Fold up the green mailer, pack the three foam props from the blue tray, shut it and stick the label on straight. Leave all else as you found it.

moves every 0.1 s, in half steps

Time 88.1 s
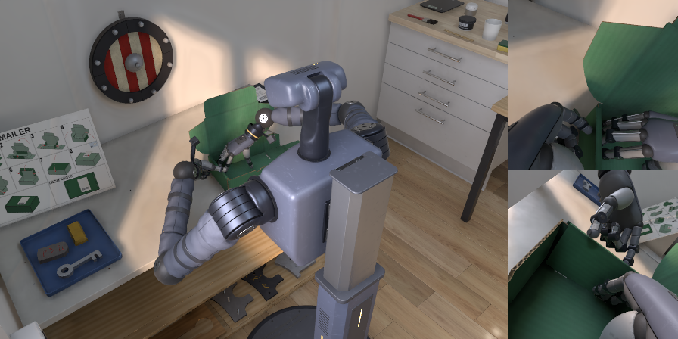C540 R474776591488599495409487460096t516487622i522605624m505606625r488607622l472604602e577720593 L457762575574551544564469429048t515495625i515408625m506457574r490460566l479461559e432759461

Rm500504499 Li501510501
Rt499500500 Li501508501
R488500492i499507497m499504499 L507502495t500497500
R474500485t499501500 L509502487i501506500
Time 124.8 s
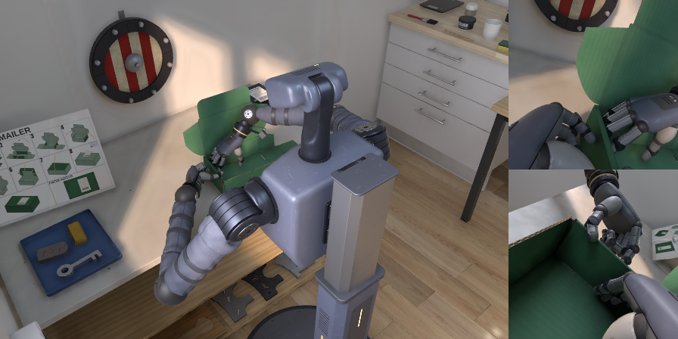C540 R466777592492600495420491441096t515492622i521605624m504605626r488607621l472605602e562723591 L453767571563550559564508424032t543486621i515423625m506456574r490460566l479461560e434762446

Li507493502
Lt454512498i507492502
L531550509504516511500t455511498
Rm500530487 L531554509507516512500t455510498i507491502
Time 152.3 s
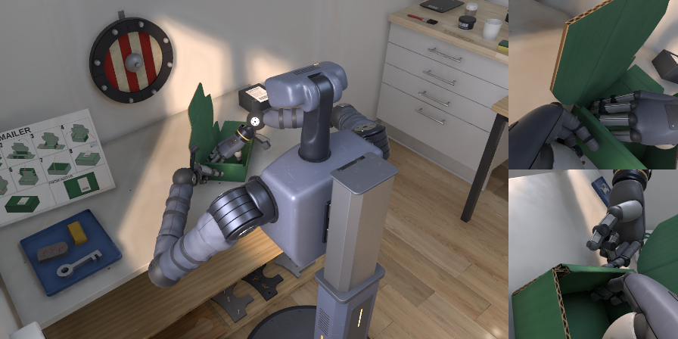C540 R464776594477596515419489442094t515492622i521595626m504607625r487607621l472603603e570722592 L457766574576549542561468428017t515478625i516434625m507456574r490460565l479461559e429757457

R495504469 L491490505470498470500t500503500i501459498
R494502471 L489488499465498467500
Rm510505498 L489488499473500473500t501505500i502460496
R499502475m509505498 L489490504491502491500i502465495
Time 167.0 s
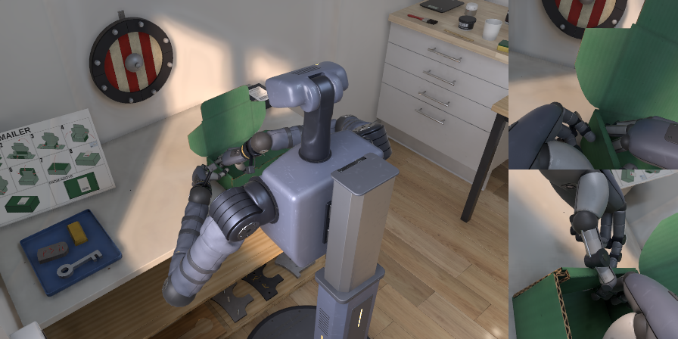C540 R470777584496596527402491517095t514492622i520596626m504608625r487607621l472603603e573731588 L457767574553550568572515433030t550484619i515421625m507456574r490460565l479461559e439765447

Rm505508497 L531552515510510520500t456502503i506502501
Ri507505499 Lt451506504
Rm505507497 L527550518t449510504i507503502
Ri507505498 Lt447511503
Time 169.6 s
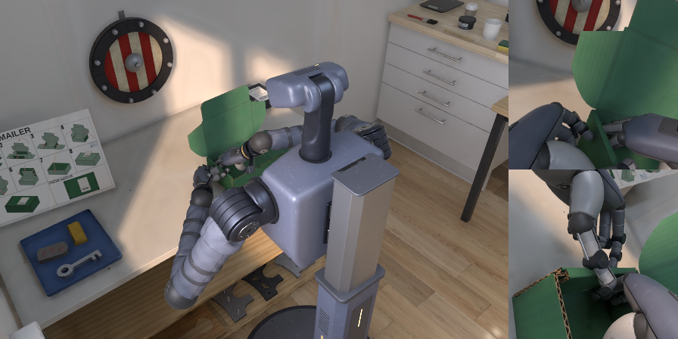C540 R470777584497596526402492518095t514493623i521597626m504607625r487607621l472603603e573731588 L458767573554549568572515432030t547482621i513417625m507456570r490459563l479461557e439765446

R492508494502494501500i506509497m505505498 L513502520456504463500m500500502l500500501
R496508500502496501500 L513490515453506455500t479503502i502501501
R497508501502498501500i503507497 L513480504465506463500t490501501r500500501l500500501
R496508500i502507498m502502499 L512474493481506480500t492500500i503502501m500500501l500500501
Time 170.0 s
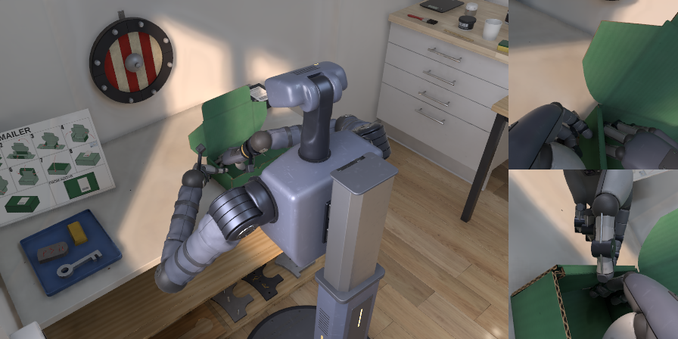C540 R470777584497597525402492519096t516493623i525597626m508610624r487607621l472603603e573731588 L458763574567550554572473436040t522489625i512412625m507456572r490459564l479461558e432761456

Ri501505499 L505466485t494503500i503502501m500500502r500500502l500500502
Rm501500500 L494456481t494504499i503502500
Ri500503499 L473458478508512506500t497505500i502500500
Ri499502499m500499500 L450466471522520515500t499503500
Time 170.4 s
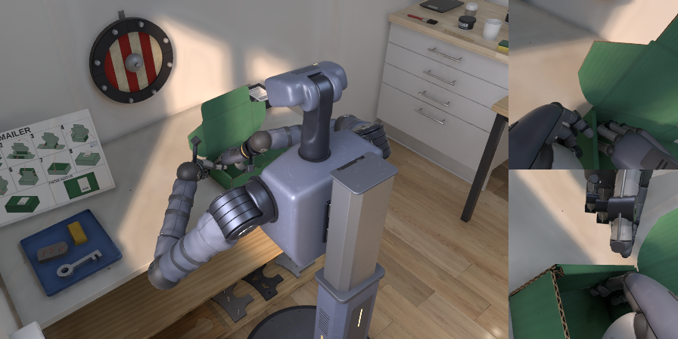C540 R470777585497597526402492518096t517493623i525601625m509610624r487607621l472603603e573731588 L457754569570550551569472433043t515493624i515413625m507456574r490459566l478461560e428757455

Rm499498501 L436470467532524522500t500504500i500497500e452456430
Ri498502500m498498501 L437472465534526526500
Ri498501500m498498501 L452478474524518519500t500502500
Ri498499500m496498500 L478492491510508507500i500499500
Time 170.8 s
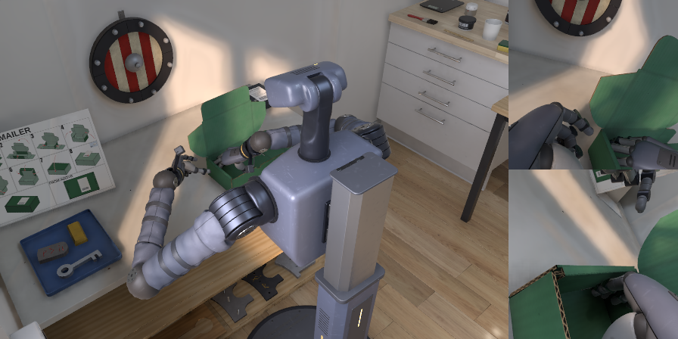C540 R469777584497597526402492518096t516491622i522601625m507607625r487607621l472603603e573731588 L444748562570550550559498419048t515497624i515410625m507456574r490459566l478461560e419747441

Ri498498500m497499500
hold
Ri499499500 L500502500
Ri500499501
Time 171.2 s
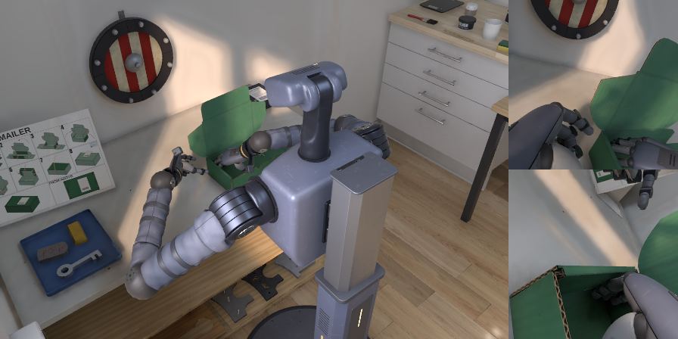C540 R469777584497597526402492517096t516492622i520598626m504606625r487607621l472603603e573731588 L444748562571550550558499418049t515497624i515410625m507456574r490459566l478461560e418747441

Ri500498501
Ri501503499
Ri501507498
Ri501508498
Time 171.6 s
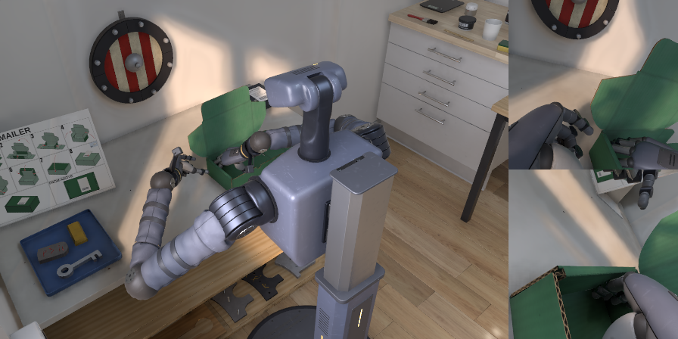C540 R469777584497596526402492517096t516491622i520600626m504606625r487607621l472603603e573731588 L444748562571550550558499419049t515497624i515410625m507456574r490459566l478461560e418747441

Ri501507498
hold
Ri501504498
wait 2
Ri501505498
Ri501506498
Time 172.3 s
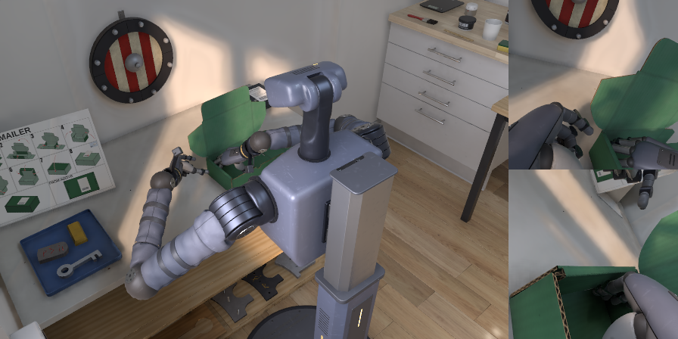C540 R469777584497596526402492518096t516491622i521604625m504606625r487607621l472603603e573731588 L444748562571550550558499419049t515497624i515410625m507456574r490459566l478461560e418747441

hold
Ri501506498
Ri501505498
hold
Ri501505498
hold
hold
hold
hold
hold
hold
hold
hold
hold
hold
hold
hold
Ri501506498
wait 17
Ri502504498
Li500499500m500500501
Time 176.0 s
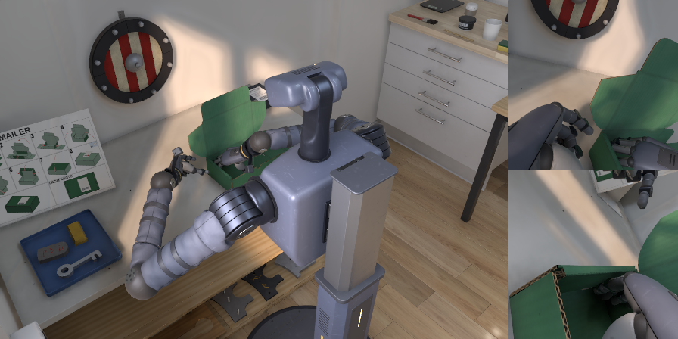C540 R470777584497597526402493518096t516492623i521605624m504606625r487607621l472603603e573731588 L444748562571550550558499419049t515497624i515410625m507456574r490459566l478461560e418747441

Ri501503498 Lt500504500i501495500m499499511r499500503l501501501
Ri501502499 Lt500509500i503491500m498488533r499499526l502503513
Ri501500500 Lt500513499i505490500m498459547r496474551l499491538
Ri501500500 Lt500511499i505490499m498446538r497445550l493460546
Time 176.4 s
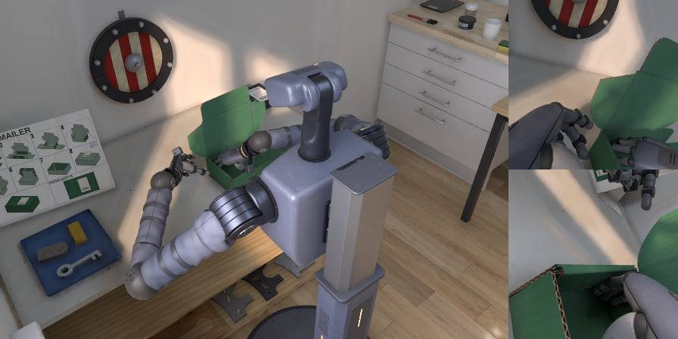C540 R470777584497597526402492518096t517492623i521604624m504606625r487607621l472603603e573731588 L444748562571550550558499419078t515508624i519399625m504432618r488448608l479460588e418747441

Ri501498501 Lm500456516r498444528l491434527
Ri501498501 Li501497499m500474501r501464505
Ri501497501 Lm500488499r501481498l499476495
Ri500496501 Lr500489498l501493497
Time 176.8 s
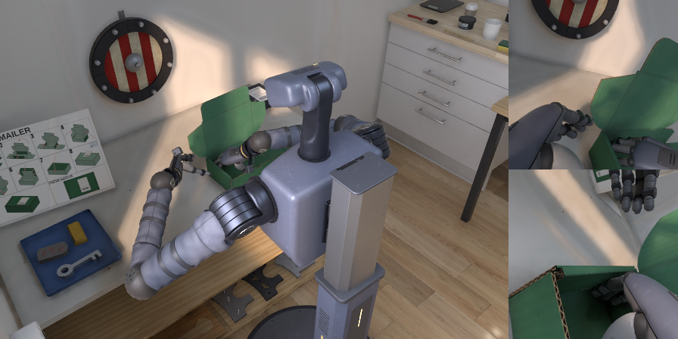C540 R469777584497597526402492518096t516491622i521600625m504606625r487607621l472603603e573731588 L444748562571550550558499419096t515511623i521397625m504395625r488397622l472400604e418747441

Lr500494499l501496498
Ri500496501 Lm500499500l500496498
Ri500498500
Rt499498501i499507498m500499500
Ri498509498m500487501r500493501l500501500
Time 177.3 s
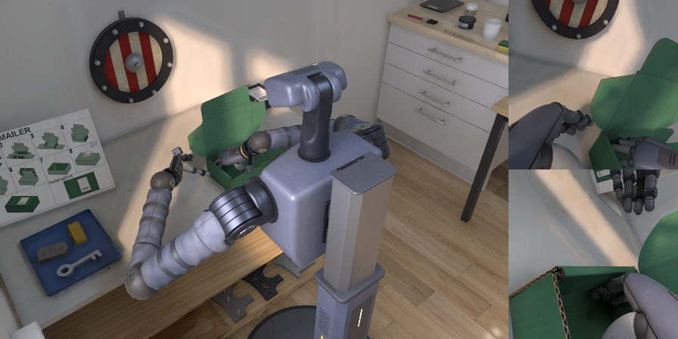C540 R469777584497597526402492518096t515491623i520599626m504605625r487607621l472603603e573731588 L444748562571550550558499419096t515512623i521397625m504394625r488393622l472396602e418747441

Ri498508498m500457488r500468498l501483506
Rt500497500i497504499m502443464r502439475l505452500
Rm502458455r503444449l507438474
Ri498501499m502481467r503470453l505457455
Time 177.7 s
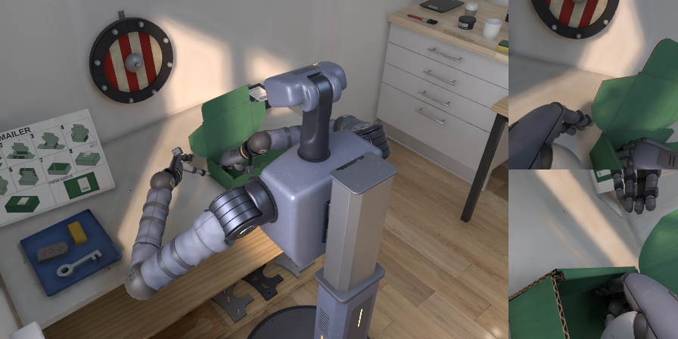C540 R469777584497597526402492518073t514488623i517605624m506546586r490541584l478544591e573732588 L444748562571550550558499419096t515512623i521397625m504394625r488393622l472396602e418747441

Ri498500500r501494474l502485460
Rt502499500m500498493l500499482
Rt504499500i499501499m500500495r500500498l500501494
Rt503500500r500501496l501501497
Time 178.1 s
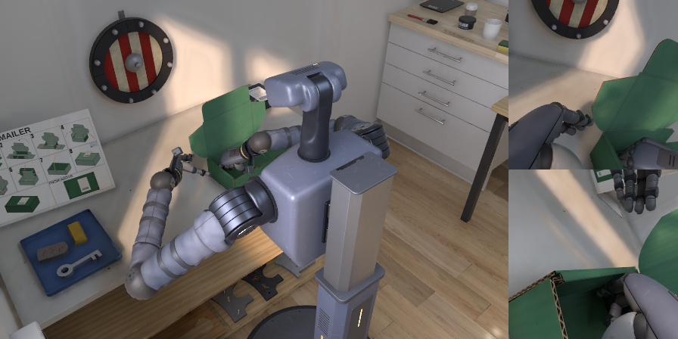C540 R469777584497596526402492517072t514487622i515604624m506544575r490540570l478539561e573732588 L444748562571550550558499419096t515512623i521397625m504394625r488393622l472396602e418747441

Rl501500498
Rt503501501i500503499r500500498
Rr500500499
Rt503502501
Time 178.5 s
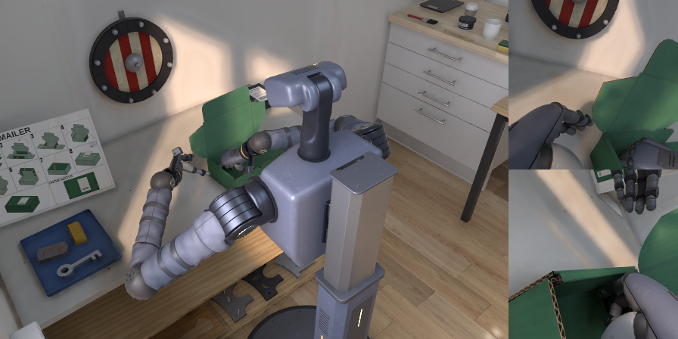C540 R469777584497596526402492517073t514486622i515604624m506544574r490540567l479539560e573732588 L444748562571550550558499419096t515512623i521396625m504394625r488393622l472396602e418747441

hold
Rt503503501l500501500
hold
Rt504503501
Rt504504501
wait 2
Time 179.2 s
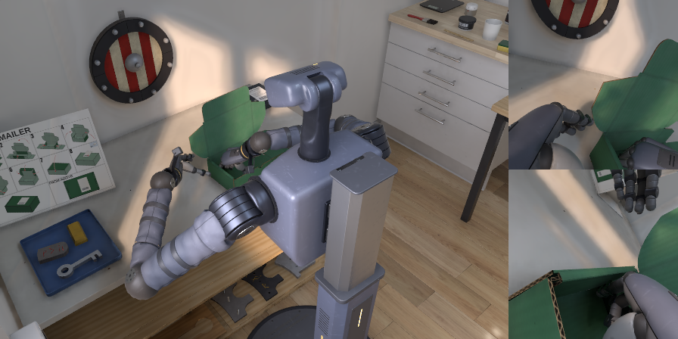C540 R469777584497596526402492517073t515487622i515604624m506544574r490540566l479539560e573732588 L444748562571550550558499419096t515512623i521396625m504394625r488393622l472396602e418747441

hold
Rt503504502
hold
Rt503505501
hold
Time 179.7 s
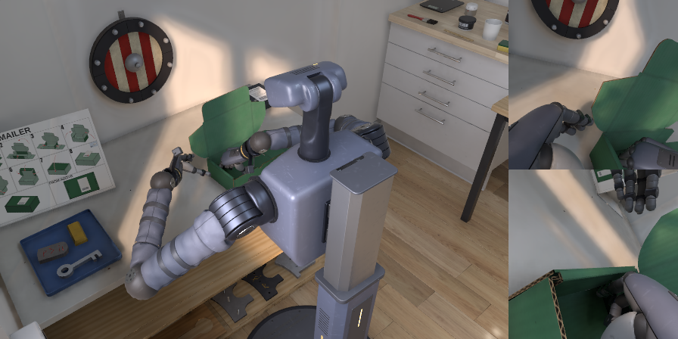C540 R469777584497596526402492517072t515487623i515604624m506544574r490540566l479539560e573732588 L444748562571550550558499419096t515512623i521396625m504394625r488393622l472396602e418747441

Rt504504501
Rt504505501
hold
R503492504 L503500495497510510500
R507468508t504504500 L511496483492530530500
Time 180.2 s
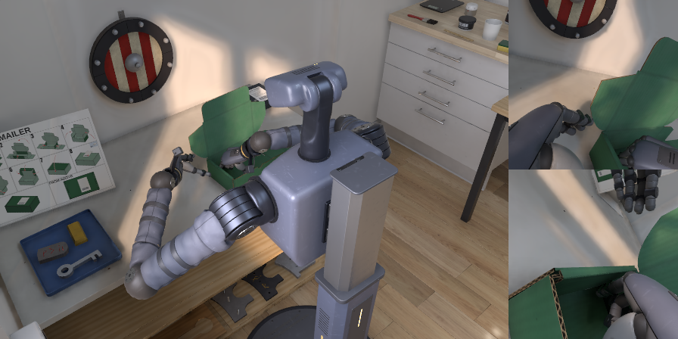C540 R470777584497597526402493517069t517491623i515604624m506544574r490540566l479539560e573731588 L444748561571552547555500417096t515512623i521396625m504394625r488393622l472396602e417746441

R512444512498500504500t500503501i500498501e517466515 L516494477488542543500t500498501i500501500m500503500r500503500l500502501
R516430512499496502500t497500501 L518494473485546548500
R522436513495482497500t497507501i500495501 L523494476485548548500
R531450518488460492500i500494501 L528494480487550549500
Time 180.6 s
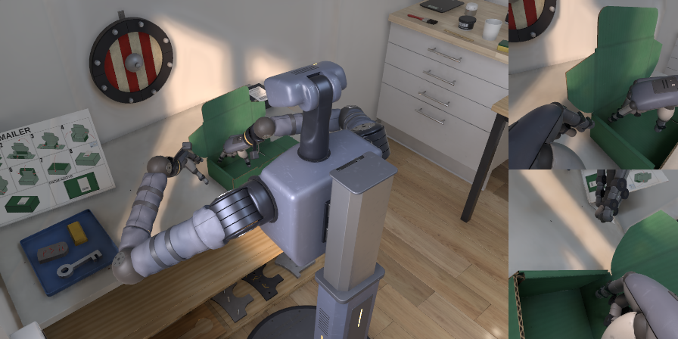C540 R473764587496597524401493511064t516494624i515601625m506544574r490540566l479539560e578723592 L448748555559579518523505403096t515510624i521401626m504396625r488396622l472398603e410736447

R538460523485446490500t499510499i500488498 L533496492491548549500
R540464526483440489500t499510494i500488495 L541496502495548547500
R545466526482440491500t500512487i500488489 L550498516500548545500
R550468525482442491500t501512489i500490492 L557500528506546543500
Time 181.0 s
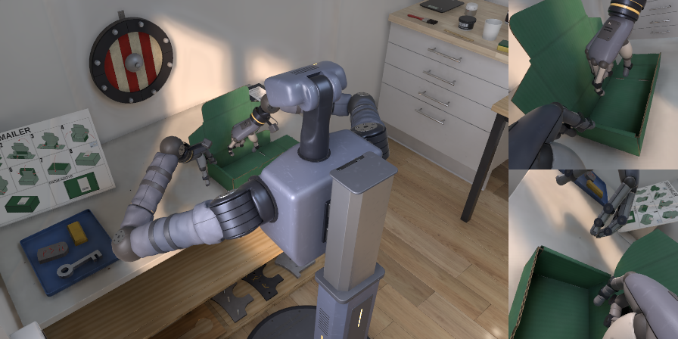C540 R482756591496599510405499469041t515509619i515585620m506544574r490540566l479539560e585713594 L456748554529596498484503401096t515510624i521401626m504397625r488396622l472398603e409731462

R563476522486450493500t501512499i501488497m500500498r500500498l500500498 L566500543508544537500
R574480521489460495500t500501497i501497492m500499500r500500499l500499500 L571500555508540533500
R590490522491472496500t500502493 L572502566507532526500
R604496520494482495500t500498492m500500501r500500501l500500501 L570504579506524516500
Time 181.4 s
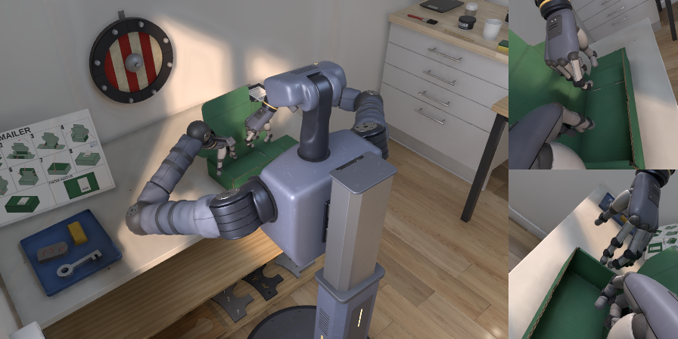C540 R498751596498600501419499442029t516516611i516577610m506543574r490540565l479539560e593711593 L469749566503600499455500411096t515510624i521401626m504397625r488396622l472398603e415729484

R615500520497488496500t500501495i500498498 L567512586504516506500
R618502518t500502498i500496499 L561526585502510501500
R613508515t500507498i501492497m500500499r500500499l501500499e586478464 L539546570
R599512513498498499500t500502500i500499500m501500500r500499500l501500500e576476464 L513568546501502498500
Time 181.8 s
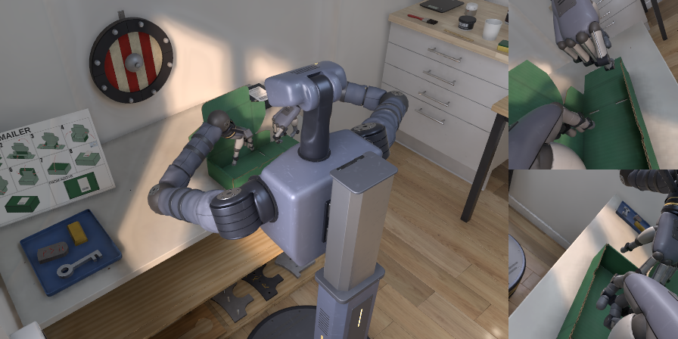C540 R524752600499600499422499438025t516519606i517574607m506544574r490540566l479539560e612708586 L482754584500600499447499415096t515510624i521401626m504397625r488396622l472398603e427729500

R578516509r500499500 L492582525
R558522504501498498500r500500501 L483582512
R540528500 L486574502
R527532495m499500500 L489560499
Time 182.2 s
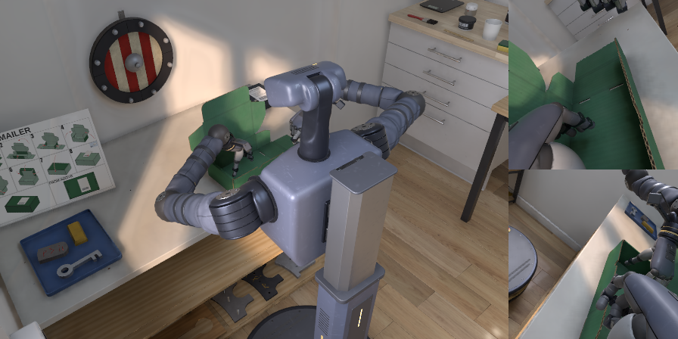C540 R538756601499600500423499436025t516519607i516575608m507544574r490540566l479539560e622705580 L480772588501600499446500416096t515510624i521401626m504397625r488396622l472398603e430736499

R517536493 L490550497
R510536494 L491546496
R508536493 L495534497
R508538493 L495530496i500495498
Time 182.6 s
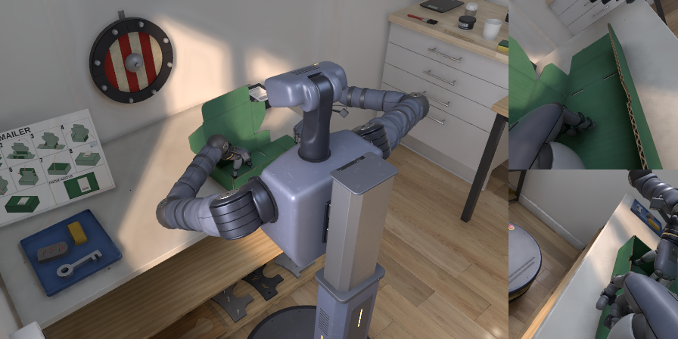C540 R541764599499600500423499436025t516519607i516575608m506544574r490540567l479539560e624706578 L479778588501600502446503416096t515510624i521401626m504397624r488396622l472398603e431739496

R509540495 Li500494498
R508540497 Lt500499500i500493498
R505530498 Li501493498m500500502
Lt500498501i501494498
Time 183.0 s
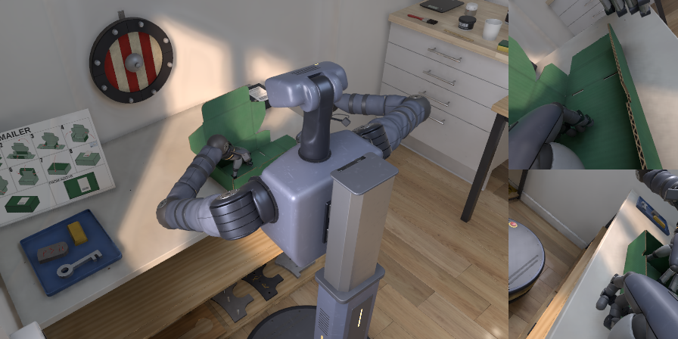C540 R543772598499600500423499436025t516519607i516575608m506544574r490540567l479539560e625707577 L479778588501600502446502416096t515511623i521396625m504397624r488396622l472398603e431739496

R498504504 Li500499500m499499502
Lt500497501i500502501
Li500501500m499500501
Lt500493502i500504501m500501501
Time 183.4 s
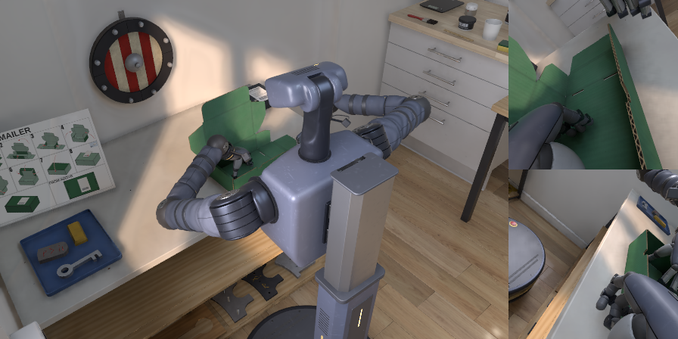C540 R543772598499600500423499436025t516519607i516575608m506544574r490540567l479539560e625707577 L479778588501600503446503416096t515511624i521397625m504397625r488396622l472398603e431740496

Lt500489503i500504501m500503501
R496502505 Lt500491502i500501500m500502501
R495502506 Lt500494502i500498500
Lt500495501i500497499m500501501
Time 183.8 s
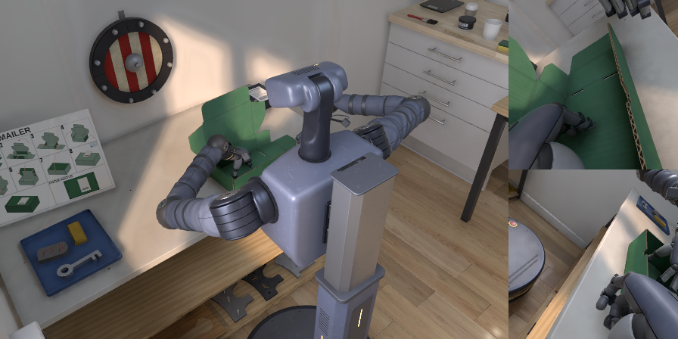C540 R543772598499600500423499437025t516519607i516575608m506544574r490540567l479539560e625708578 L479778588501600502446502416096t515510624i521401626m504397624r488396622l472398603e431739496

Lt500496501i500497499
Lt500497501
R496502507
R479502534 Lt500498501i500499500
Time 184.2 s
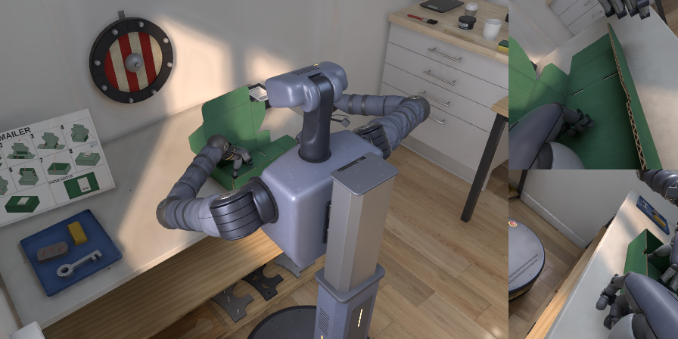C540 R543772598499600500423499437025t516519607i516575608m506544574r490540567l479539560e625708578 L479778588501600502446502416096t515510624i521399626m504397624r488396622l472398603e431739496

R455502565
R438502577
R430504570r500500499e417524542 Lm500500501
R425502548e423514536 L495528496495500502500
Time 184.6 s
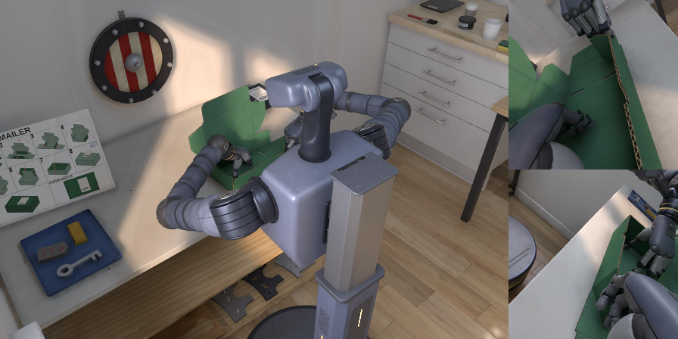C540 R531772612499600499423499436025t516519607i516575608m506544574r490540566l479539560e610714586 L479778588501600502446502416096t515511623i521398625m504397624r488396622l472398603e431739496

R425502521 Lt500498501
R429502494
R435504473
R449504453
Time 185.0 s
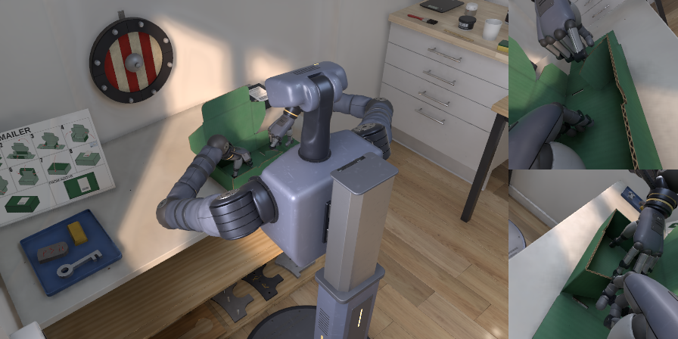C540 R516772612499600499423499436025t516519607i516574608m506544574r490540566l479539560e598716590 L479778588501600502446502416096t515510624i521398625m504397624r488396622l472398603e431739496

R466502441
R488502438
R503502444
R508504466e521494494
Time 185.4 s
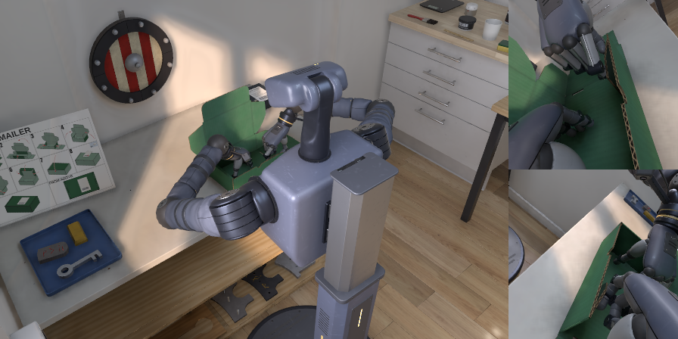C540 R512772599499600500423500437025t516519607i516574608m506544574r490540566l479539560e601717589 L479778588501600502446502416096t515510624i521398625m504397624r488396622l472398603e431739496

R503500490e506490501
R497470516499500502500
R494438539504502506500
R511442563514508522500
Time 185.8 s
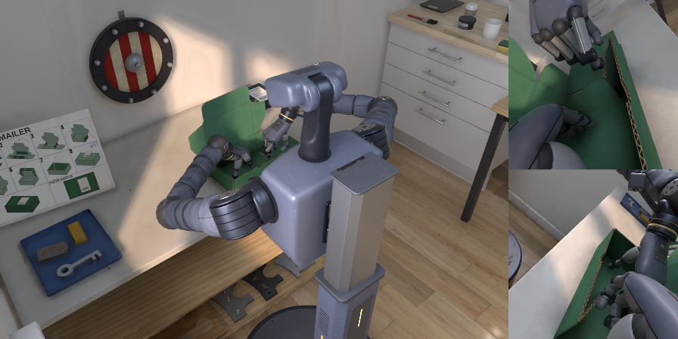C540 R512765601497600501422499437025t516519607i516575608m506544574r490540566l479539560e602714589 L479778588501600502446502416096t515510624i521398625m504397624r488396622l472398603e431739496

R535468579523516540500
R552494590528522552500
R556508594532526553500
R546520596527524544500
